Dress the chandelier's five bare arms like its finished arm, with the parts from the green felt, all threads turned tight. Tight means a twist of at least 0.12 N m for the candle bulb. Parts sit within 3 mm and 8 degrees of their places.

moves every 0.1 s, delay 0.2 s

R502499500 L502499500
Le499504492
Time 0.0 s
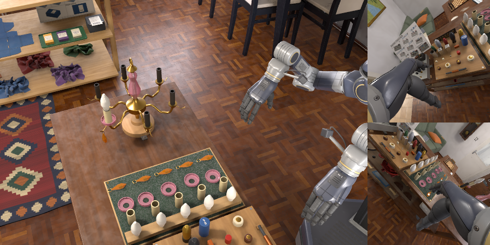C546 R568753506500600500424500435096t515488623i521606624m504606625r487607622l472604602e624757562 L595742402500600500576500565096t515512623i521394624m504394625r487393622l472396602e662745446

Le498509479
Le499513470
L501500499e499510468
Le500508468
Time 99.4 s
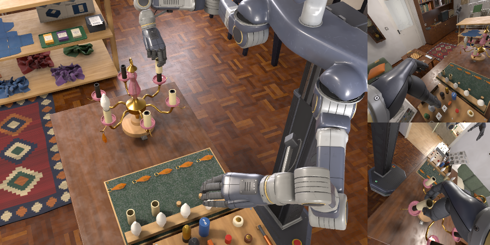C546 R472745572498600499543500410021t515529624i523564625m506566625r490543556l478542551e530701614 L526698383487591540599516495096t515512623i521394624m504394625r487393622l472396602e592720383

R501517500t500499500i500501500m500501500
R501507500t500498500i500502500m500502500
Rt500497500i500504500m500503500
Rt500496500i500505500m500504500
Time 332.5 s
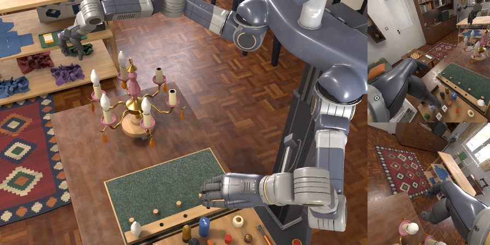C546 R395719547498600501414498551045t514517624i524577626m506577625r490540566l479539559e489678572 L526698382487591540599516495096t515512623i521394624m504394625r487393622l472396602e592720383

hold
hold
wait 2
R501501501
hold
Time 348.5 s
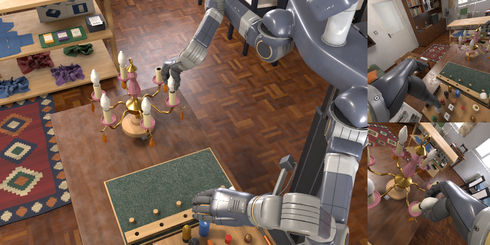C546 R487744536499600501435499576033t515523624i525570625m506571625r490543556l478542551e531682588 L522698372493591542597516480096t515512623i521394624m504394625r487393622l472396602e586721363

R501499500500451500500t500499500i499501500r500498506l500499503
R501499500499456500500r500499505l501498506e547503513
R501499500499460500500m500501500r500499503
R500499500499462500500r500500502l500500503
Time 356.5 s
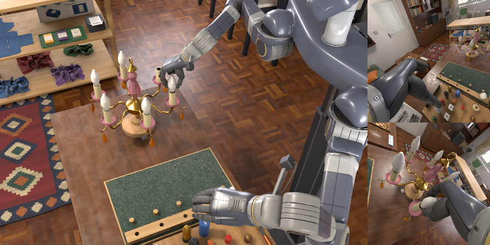C546 R487745536500600500405500532025t516527624i524567626m506567625r490543556l478541551e548691598 L522698372493591541597516480096t515512623i521394624m504394625r487393622l472396602e586720363

R501498501501532500500t499500500i500501500m500501500e468468473
R501498501t500499500i500502500m500502500e487472485
R501499501500496499500t501498500i500503500m500503500e502479497
R501499501500476499500t501497500i500504500m500503500e519487511
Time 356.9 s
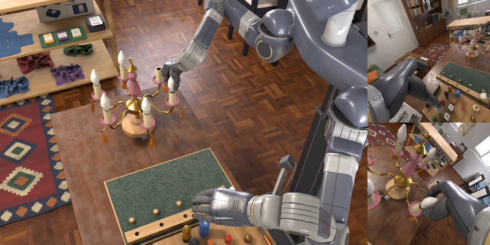C546 R487745536499600501445499583027t515525625i524567626m506568625r490543556l478541551e528683586 L521698372493591542597516480096t515512623i521394624m504394625r487393622l472396602e586720363

R502500501500459499500t500496500i500505500m500505500r500499502l500499501e539498527
R502500501500450499500m500503500r500496504l501497503
R502500501500449500500r500499505l501498505
R502499500500452500500r500499503e554503520
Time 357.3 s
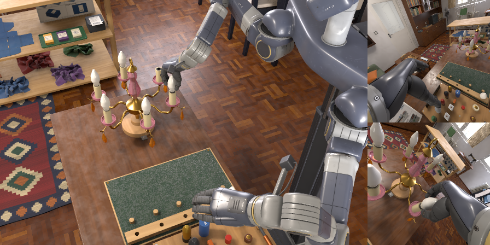C546 R487745536500600501421499562035t516522625i524572626m506572625r490543556l478541551e537677591 L522698372493591542597516480096t515512623i521394624m504394625r487393622l472396602e586720363

R501499500500458500500t499500500r500500502l500500502
R500499500499463500500i500499500r500500502l500500502
R500500500499465500500r500500502
R500499501499466500500r500500502l500500502
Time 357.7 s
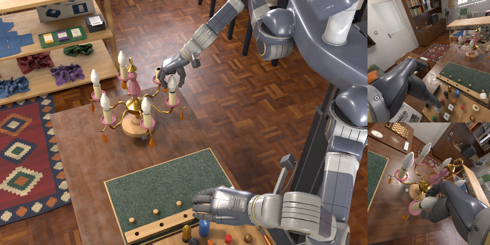C546 R487745536500600502400500495039t515520625i524574626m506574625r490541561l479539556e559678600 L522698373493591541597516480096t515512623i521394624m504394625r487393622l472396602e586720363

R500499501499467500500r500500502
R500499501500467501500r500500502l501500502e501531504
R500499500500464501500r500500502e494553503
R501499500500459500500e482559497
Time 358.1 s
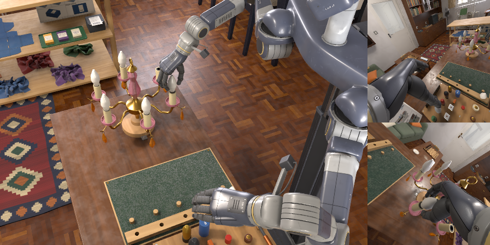C546 R487745536500600501416501446038t515520625i524573626m506574625r490541564l478539558e566681602 L522698372493591542597516480096t515512623i521394624m504394625r487393622l472396602e586720363

R501500501500454499500
R501500501501450499500
R501500500501447500500t500506500i500493500m500495500e454503486
R501500499501446500500
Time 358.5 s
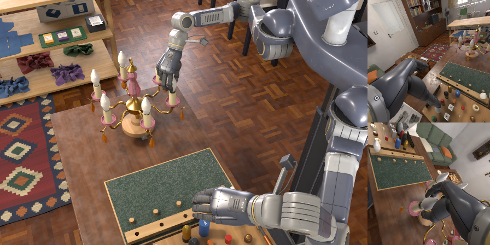C546 R487745537499600500463500407038t515520625i524573626m506574625r490541566l479539559e559702601 L522698373493591541597516480096t515512623i521394624m504394625r487393622l472396602e586720363

R501499500501453500500t500506500i500493500m500495500e455492481
R501499500501467499500t500502499i500497499m500499499
R501499500501484500500t500510497i499494498m500497498r500500499l500500499
R501499501501503500500t501519495i498491497m500493497r500500497l500500498
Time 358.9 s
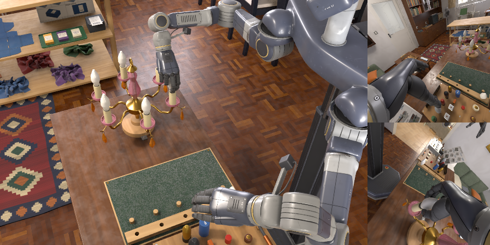C546 R487745536499600500539500408029t515524625i524567626m506569625r490541566l479539559e541702594 L521698373493591541597516480096t515512623i521394624m504394625r487393622l472396602e586720363

R501499501501522500500t502525493i498488497m500490497l500500497
R501498500501540501500t502521494i499489497m500492498r500500497e533501516
R501498500500550501500t502515496i499491497m500494498r500500497l501501497
R502499500500553501500t502517495i498490497m500493498e546499516
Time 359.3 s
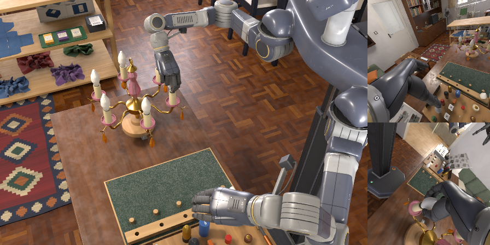C546 R487745536500600501537501407026t515526624i524566625m506567624r490541563l479539557e541703594 L522698373493591541597516480096t515512623i521394624m504394625r487393622l472396602e586720363

R501499500500552501500t502519494i498489497m500492497r500500497l501501498
R501498500499549501500t503521494i498488497m500491497l500500498e534479509
R501498500499545501500t503523493r500501497l500500498e523448505
R501499500500539501500i498488496l500500498e511437500
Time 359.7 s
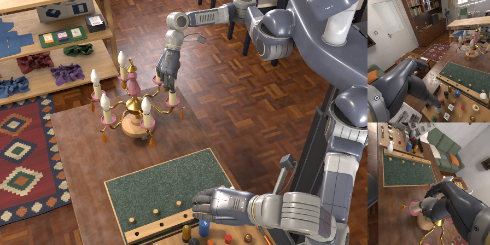C546 R487745536500600501461501408026t514526624i524566625m506567625r490541560l479540554e559702601 L522698373493591542597516480096t515512623i521394624m504394625r487393622l472396602e586720363

R501499500500535501500l500501498
R501499500500532500500t503522493r499501498
R502499500500532500500
R502499500499533501500e483488494
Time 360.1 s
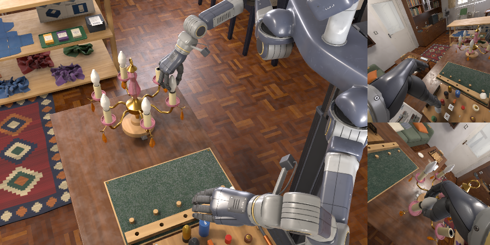C546 R487745536499600501415500448025t514526624i524566625m507567625r490542557l479540552e566680602 L522698372493591542597516480096t515512623i521394624m504394625r487393622l472396602e586720363

R501498500499534501500t504520494i498489497m499491497r500501499l500501500
R501498500500537500500t504522493i498487496m499490496
R501498501500544500500t504522493r500501500e451500484
R500498501500549501500
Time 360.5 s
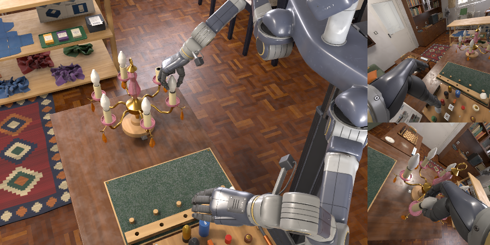C546 R487745536499600501400499495025t514527624i524566625m506568625r490542556l478541551e560675600 L521698373493591541597516480096t515512623i521394624m504394625r487393622l472396602e586720363

R500498501500552501500e439503469
R501498501500549500500t502515496i498492498m500494498
R501498501501537500500t501504500i500498500m500499500
R501498501501520500500t500499500i500501500m500501500
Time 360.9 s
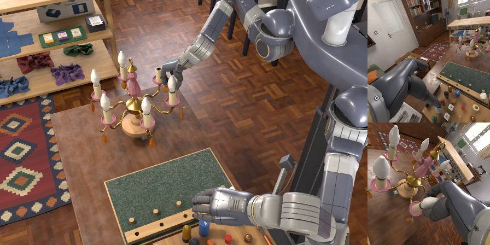C546 R487746536499600500421499562025t515526624i525566625m506567624r490543556l478542551e537676591 L522698372493591541597516480096t515512623i521394624m504394625r487393622l472396602e586720363

R501498501500501499500t500498500i500503500m500502500e497498496
R502499501500483499500t501498500i500504500m500504500e513492508
R502499501500464499500t501497500i500506500m500505500r500499501l500500501
R502500501500451499500t500497500i500504500m500503500r500498503l501498503e550495528
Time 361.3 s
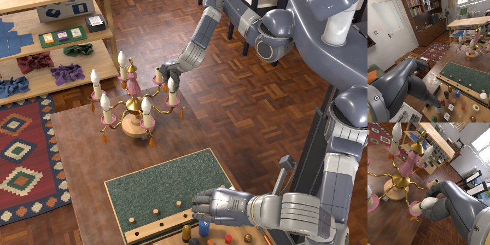C546 R487745536499600501445499583030t515524625i525568626m506569625r490543556l478542551e528678585 L521698372493591542597516480096t515512623i521394624m504394625r487393622l472396602e586720363

R502500501500448500500r500497504l501497504
R502500500500450500500i499500500r500499506l501498506e556498521
R501500500500456500500
R501499500500462500500r500499503
